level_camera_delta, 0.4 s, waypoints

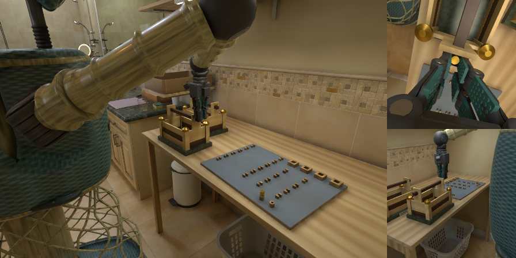R 23 301 947, -1 100 -1, 79 1 62, 12. Base. Camera 491, -1 36 93, 100 3 0

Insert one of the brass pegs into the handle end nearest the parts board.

R500501500500500500518 B500500500
